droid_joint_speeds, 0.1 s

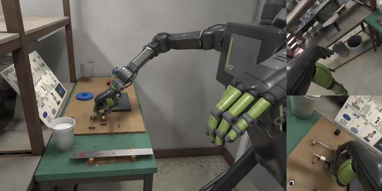R joints 76 48 -103 88 -135 43 -109, 575 -255 36, 0 7 -100, 100 -9 -1, 0, tips 18 39 106, 21 53 108, 6 45 63, -10 43 56, -22 42 51. L joints 53 111 -31 130 98 -67 30, 334 386 351, 0 0 -100, -100 0 0, 96, tips 15 12 123, 21 -106 124, 4 -106 125, -13 -107 122, -28 -104 102. Torso joints 453. Base. Camera 559 648 534, -17 -90 -40, -98 17 4

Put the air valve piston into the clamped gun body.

[-0.14, 0.08, 0.23, 0.06, -0.05, 0.17, 0.72, 1.00, 0.000, 0.000, 0.000, 0.000, 0.000, 0.000, 0.000, 0.000, 0.000, 0.000, 0.000, 0.000, 0.000, 0.000, 0.000, 0.00, -0.01, 0.00, 0.00, 0.00, 0.00, 0.00, 0.00, 0.000, 0.000, 0.000, 0.000, 0.000, 0.000, 0.000, 0.000, 0.000, 0.000, 0.000, 0.000, 0.000, 0.000, 0.000, 0.000, 0.000, 0.000, 0.00]
